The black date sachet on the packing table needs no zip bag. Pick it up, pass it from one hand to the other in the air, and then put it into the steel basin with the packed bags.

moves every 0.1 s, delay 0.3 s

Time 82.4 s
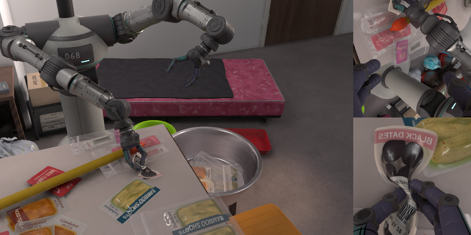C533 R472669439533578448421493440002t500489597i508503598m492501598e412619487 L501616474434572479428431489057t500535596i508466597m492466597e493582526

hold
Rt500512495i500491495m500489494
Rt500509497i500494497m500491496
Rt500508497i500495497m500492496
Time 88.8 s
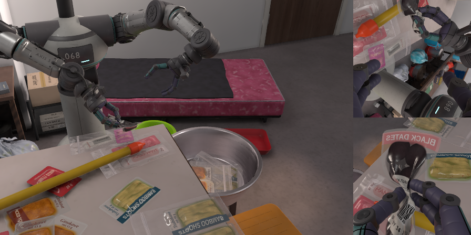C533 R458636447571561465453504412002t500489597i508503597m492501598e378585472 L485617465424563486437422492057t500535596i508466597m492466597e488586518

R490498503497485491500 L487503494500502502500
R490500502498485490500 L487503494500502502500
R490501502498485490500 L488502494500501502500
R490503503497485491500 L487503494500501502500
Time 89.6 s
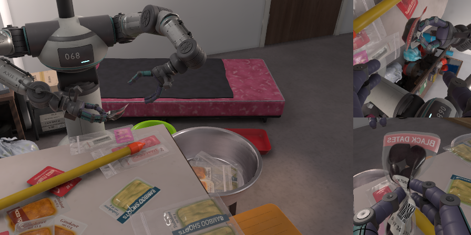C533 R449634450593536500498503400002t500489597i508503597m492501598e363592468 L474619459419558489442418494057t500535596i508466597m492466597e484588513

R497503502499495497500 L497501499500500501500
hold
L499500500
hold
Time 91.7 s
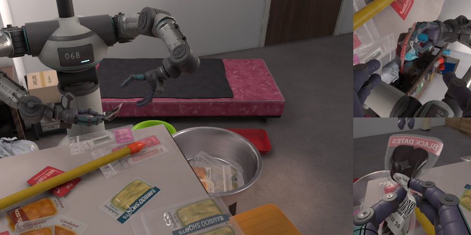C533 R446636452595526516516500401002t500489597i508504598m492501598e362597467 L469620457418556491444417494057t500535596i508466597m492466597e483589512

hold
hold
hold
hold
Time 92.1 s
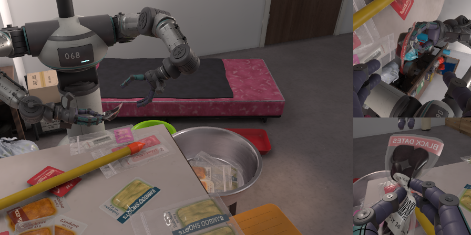C533 R446636452595526516516500401002t500489597i508504598m492501598e362597467 L469620457418556491444417494057t500535596i508466597m492466597e483589512

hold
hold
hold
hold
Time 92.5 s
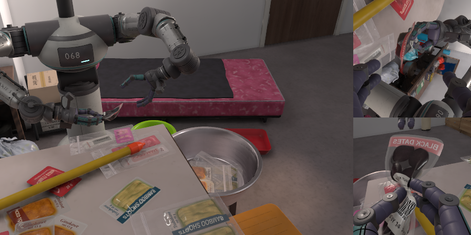C533 R446636452595526516516500401002t500489597i508504598m492501598e362597467 L469620457418556491444417494057t500535596i508466597m492466597e483589512

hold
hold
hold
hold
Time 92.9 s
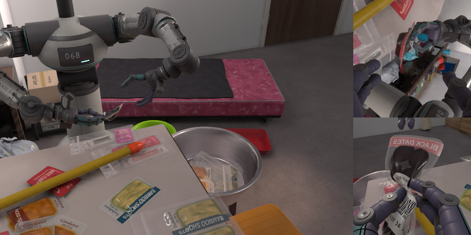C533 R446636452595526516516500401002t500489597i508504598m492501598e362597467 L469620457418556491444417494057t500535596i508466597m492466597e483589512

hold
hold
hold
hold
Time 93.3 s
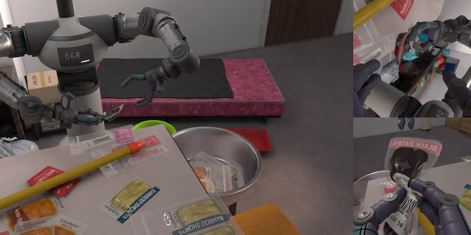C533 R446636452595526516516500401002t500489596i508504598m492501598e362597467 L469620457418556491444417494057t500535596i508466597m492466597e483589512

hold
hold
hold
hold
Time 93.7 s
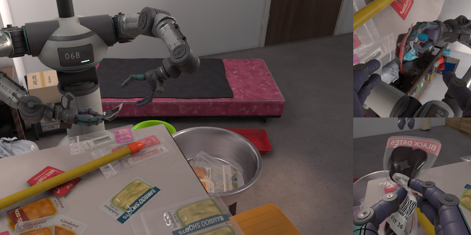C533 R446636452595526516516500401001t500489596i508504598m492501598e362597467 L469620457418556491444417494057t500535596i508466597m492466597e483589512

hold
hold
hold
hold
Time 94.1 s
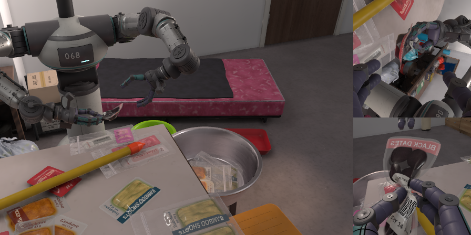C533 R446636452595526516516500401001t500489596i508504598m492501598e362597467 L469620457418556491444417494057t500535596i508466597m492466597e483589512

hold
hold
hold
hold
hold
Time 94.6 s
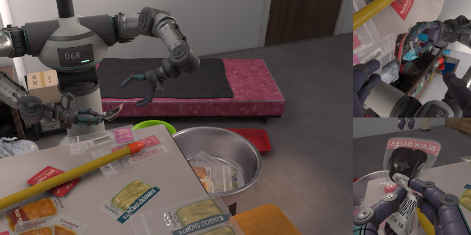C533 R446636452595526516516500401001t500489596i508504598m492501598e362597467 L469620457418556491444417494057t500535596i508466597m492466597e483589512

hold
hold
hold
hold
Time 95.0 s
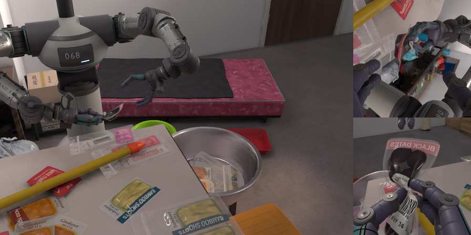C533 R446636452595526516516500401001t500489596i508504598m492501598e362597467 L469620457418556491444417494057t500535596i508466597m492466597e483589512

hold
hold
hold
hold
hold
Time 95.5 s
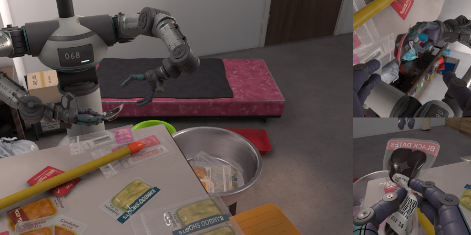C533 R446636452595526516516500401001t500489596i508504598m492501598e362597467 L469620457418556491444417494057t500535596i508466597m492466597e483589512

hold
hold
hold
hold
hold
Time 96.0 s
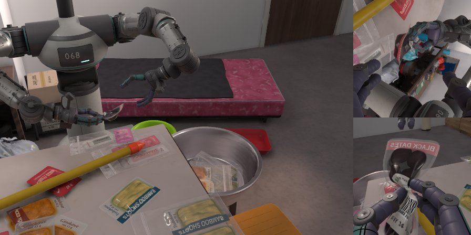C533 R446636452595526516516500401001t500489596i508504598m492501598e362597467 L469620457418556491444417494057t500535596i508466597m492466597e483589512

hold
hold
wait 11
L494507498t500496500i500503500m500503500
L487514495t500495500i500505500m500505500
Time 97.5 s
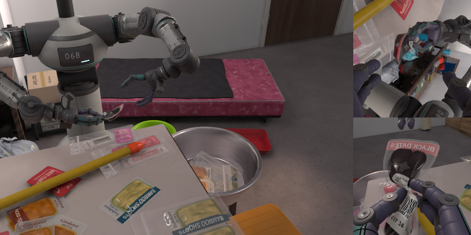C533 R446636452595526516516500401001t500489596i508504598m492501598e362597467 L469620457418556491444417494057t500535596i508466597m492466597e483589512

L479519493
L476521493i500504500m500504500
L479517495
L484512497t500501500i500501500m500501500
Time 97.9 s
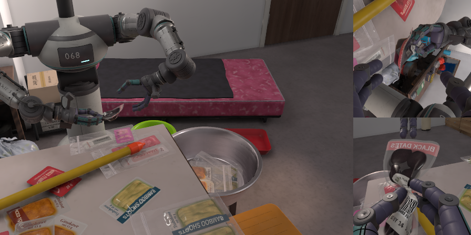C533 R446636452595526516516500401001t500489596i508503598m492501598e362597467 L466624456418556491445417494051t500531596i508469597m492469597e482590511

L489507499t500498500i500504500m500504500
L493504500t500501500i500501500m500501500
L497502500
Lt500499500i500499500m500499500
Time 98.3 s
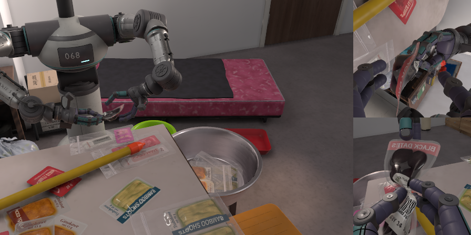C533 R446636452595526516516500401001t500489596i508503598m492501598e362597467 L457631454418556491445417494048t500530596i508471597m492471597e479590509

L500500500
Lt500499500i500502500m500502500
Lt500496500i500505500m500505500
Lt500495500
Li500505500m500505500
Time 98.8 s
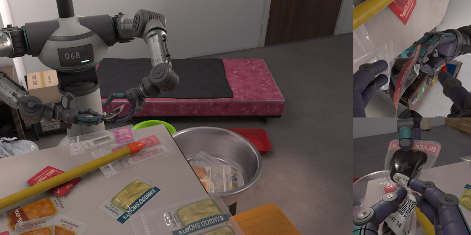C533 R446636452595526516516500401001t500489596i508503598m492501598e362597467 L456632454418556491445417494046t500530596i508472597m492472597e478590509

Lt500495500i500505500m500505500
Lt500495500i500505500m500505500
Lt500495500i500505500m500505500
Lt500494500i500505500m500505500
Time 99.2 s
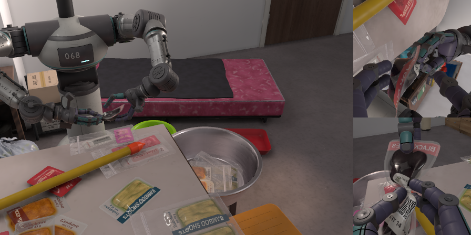C533 R446636452595526516516500401001t500489596i508503598m492501598e362597467 L456632454418556491444417494038t500526596i508476597m492476597e478590509

Lt500494500i500505500m500505500
Lt500494500i500505500m500505500
Lt500494500i500505500m500505500
Lt500494500i500505500m500506500
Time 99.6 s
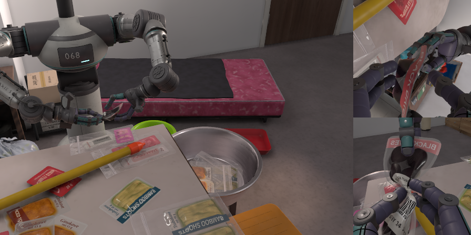C533 R446636452595526516516500401001t500489596i508503598m492501598e362597467 L456632454418556491444417494028t500521596i508481597m492481597e478590509

Lt500494500i500505500m500506500
Lt500494500i500506500m500506500
Lt500494500i500506500m500506500
Lt500494500i500506500m500506500
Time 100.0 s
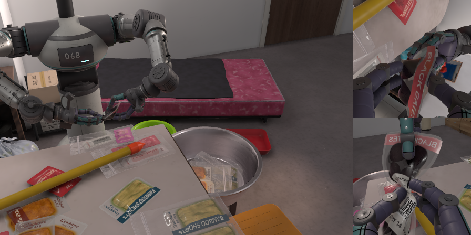C533 R446636452595526516516500401001t500489596i508503598m492501598e362597467 L456632454418556491444417494015t500513596i508487597m492487597e478590509

Lt500493499i500507499m500507499
Lt500492499i500507499m500507499
Lt500492499i500508499m500508499
Lt500497499i500508499m500508499
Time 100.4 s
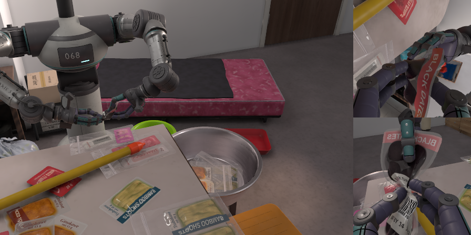C533 R446636452595526516516500401001t500489596i508503598m492501598e362597467 L456632454418556491444417494005t500508597i508491598m492492598e478590509

Li500509498m500509498
Lt500491496i500507497m500507497
Lt500486494i500510495m500509495
Lt500481491i500512493m500512493
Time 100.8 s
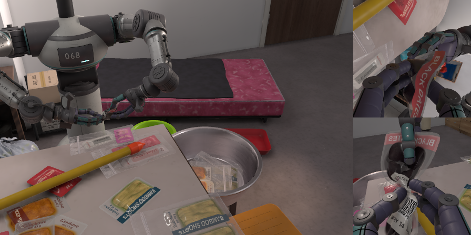C533 R446636452595526516516500401001t500489596i508503598m492501598e362597467 L456632454418556491444417494001t500506598i508494599m492494599e478590509

hold
hold
hold
hold
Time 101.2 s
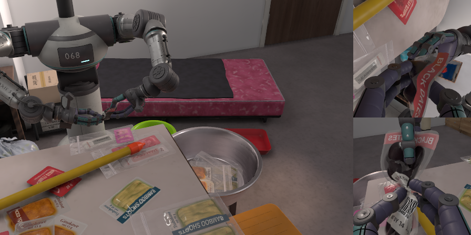C533 R446636452595526516516500401002t500489596i508503598m492501598e362597467 L456632454418556491444417494000t500505598i508495598m492495598e478590509

hold
hold
hold
hold
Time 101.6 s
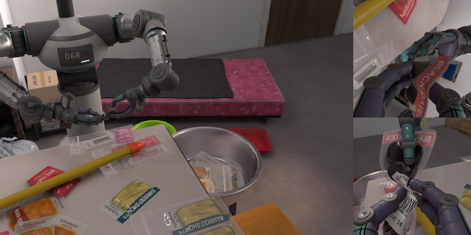C533 R446636452595526516516500401002t500489596i508503598m492501598e362597467 L456632454418556491444417494000t500505598i508495598m492495598e478590509

hold
hold
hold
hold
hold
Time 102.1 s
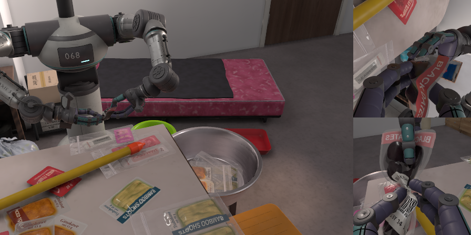C533 R446636452595526516516500401002t500489596i508503598m492501598e362597467 L456632454418556491444417494000t500505598i508495598m492495598e478590509

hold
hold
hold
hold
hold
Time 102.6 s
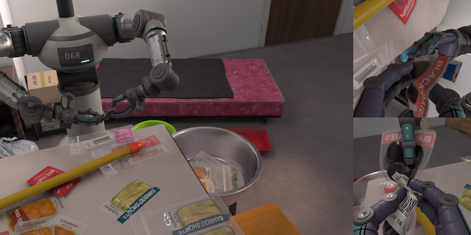C533 R446636452595526516516500401002t500489596i508503598m492501598e362597467 L456632454418556491444417494000t500505598i508495598m492495598e478590509

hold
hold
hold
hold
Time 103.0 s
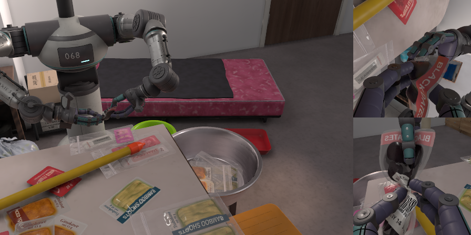C533 R446636452595526516516500401002t500489596i508503598m492502598e362597467 L456632454418556491444417494000t500505598i508496597m492495598e478590509

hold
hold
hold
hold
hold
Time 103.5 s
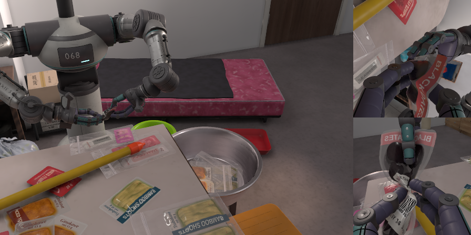C533 R446636452595526516516500401002t500489596i508503598m492502598e362597467 L456632454418556491444417494000t500505598i508496597m492495598e478590509

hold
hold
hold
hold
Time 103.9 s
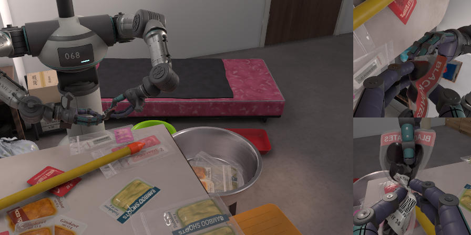C533 R446636452595526516516500401002t500489596i508503598m492502598e362597467 L456632454418556491444417494000t500505598i508496597m492495598e478590509

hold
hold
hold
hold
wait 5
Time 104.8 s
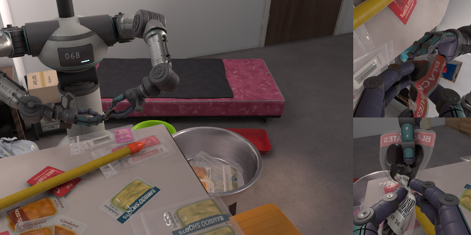C533 R446636452595526516516500401002t500489596i508503598m492502598e362597467 L456632454418556491444417494000t500505598i508496597m492495598e478590509

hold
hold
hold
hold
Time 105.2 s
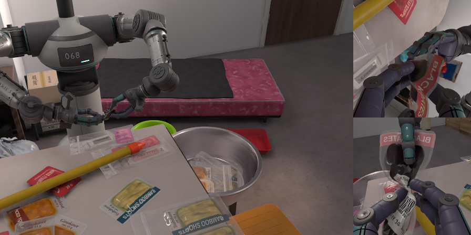C533 R446636452595526516516500401002t500489596i508503598m492502598e362597467 L456632454418556491444417494000t500505598i508496597m492495598e478590509

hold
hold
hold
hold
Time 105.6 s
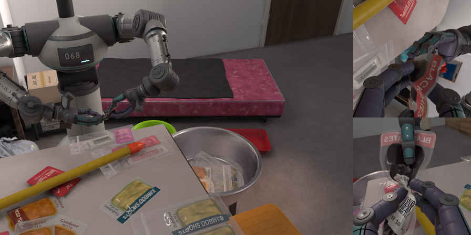C533 R446636452595526516516500401002t500489596i508503598m492502598e362597467 L456632454418556491444417494000t500505598i508496597m492495598e478590509

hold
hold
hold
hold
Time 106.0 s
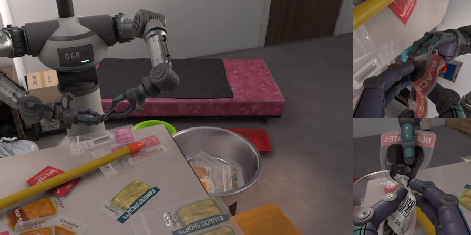C533 R446636452595526516516500401002t500489596i508503598m492502598e362597467 L456632454418556491444417494000t500505598i508496597m492495598e478590509

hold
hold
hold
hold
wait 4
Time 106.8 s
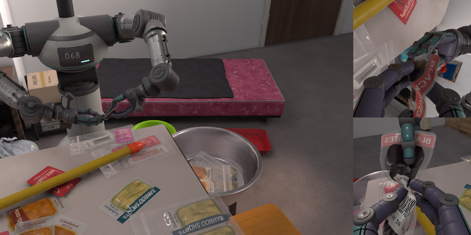C533 R446636452595526516516500401002t500489596i508503598m492502598e362597467 L456632454418556491444417494000t500505598i508496597m492495598e478590509

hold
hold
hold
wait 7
Rt500507497i500495497
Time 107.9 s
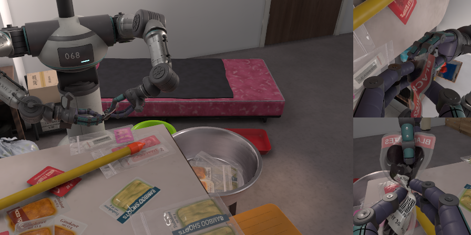C533 R446636452595526516516500401002t500489596i508503598m492502598e362597467 L456632454418556491444417494000t500505598i508496597m492495598e478590509

Rt500502499i500501499m500500499
Rt500493500i500512500m500512500
Rt500488500i500518500m500520499
Rt500488500i500517499m500520498
Rm500516498
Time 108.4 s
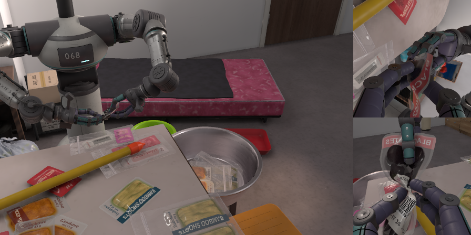C533 R446636452595526516516500401002t500489596i508504597m492502598e362597467 L456632454418556491444417494000t500505598i508496597m492495598e478590509

Ri500505499m500507498
Rt500499500m500501500
R498499500t500498500i500502500m500501500 L502499501
R492497499t500495499i500505500m500504500 L511499503500498500500
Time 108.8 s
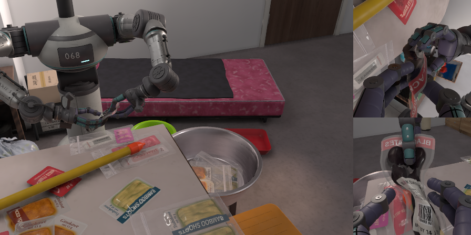C533 R446636452595526516516500401032t500478596i508521597m492521597e362597467 L456632454418556491444417494000t500505598i508496597m492495598e478590509

R485495497t500492500i500509500m500508500 L522499506501495499500
R476493496t500490500i500511500m500510500 L534499510503492499500
R472492496t500491500i500509500m500509500 L543500513503489499500
R474493496i500506500 L548501516504487499500
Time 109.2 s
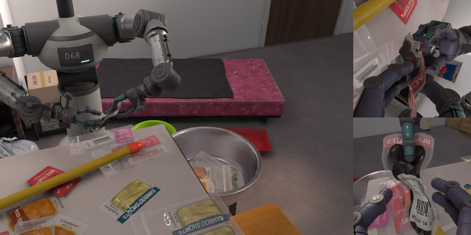C533 R444636452595526516516500401037t500475596i508523597m492524597e361596467 L458632454418556490445417493000t500505598i508496597m492495598e479590509

R480494496 L550502518504485498500
R486496498 L551504521504484498500
R491497499 L550506523505483498500
L548507524505483498500
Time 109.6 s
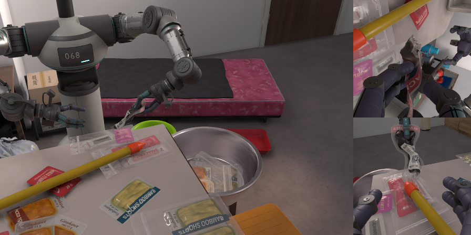C533 R434633450595526516516500401057t500465596i508534597m492534597e353593469 L476632459421558480445419480000t500505598i508496597m492495598e487589515

L545509526506482498500
R500500500 L541511527506482498500
L536513528505482498500
L532515528505482498500
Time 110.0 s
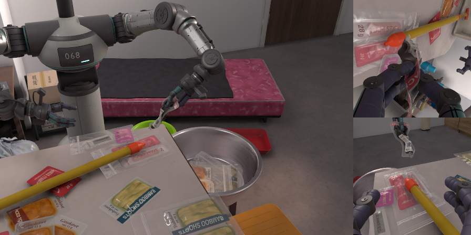C533 R429631449595526516516500401060t500464596i508535597m492535597e350591470 L498634468430562465450422461000t500505598i508496597m492495598e496588524

L529517529506482498500
L525520529506481497500
L521521529505481497500
L517523529505482498500
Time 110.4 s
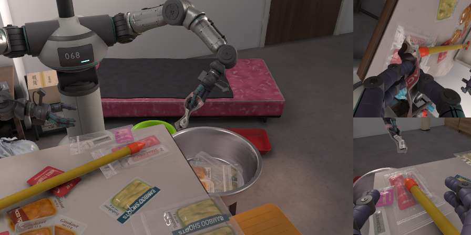C533 R429632449595526516516500401060t500464596i508535597m492535597e350591470 L513639479441567454460427445000t500505598i508496597m492495598e501587534

L514525529506482498500
L512527529506482498500
L509528529505482498500
L506530529505482498500
